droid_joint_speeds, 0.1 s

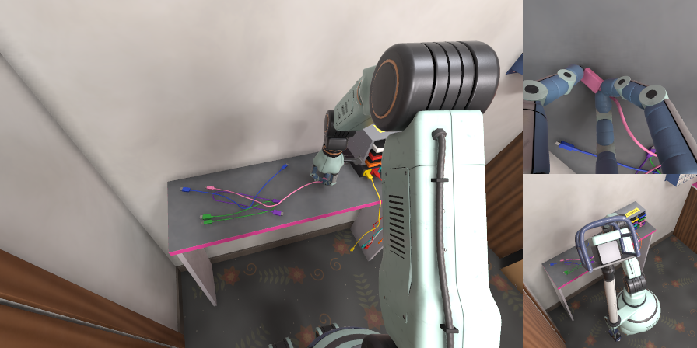R joints 16 36 98 3 40 -149, 482 -148 875, -1 0 -100, -64 76 1, 21, tips 0 -41 150, 5 -6 142, -5 -5 142. Torso joints 278. Base. Head -15 50. Camera 47 190 1524, 62 -17 -77, -26 -97 0

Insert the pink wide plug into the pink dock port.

[0.01, 0.00, -0.02, 0.00, 0.02, -0.01, 0.96, 0.000, 0.056, -0.032, 0.010, 0.000, 0.006, -0.020, 0.010, 0.015, 0.000, 0.000, 0.000, 0.00, 0.00, 0.00]
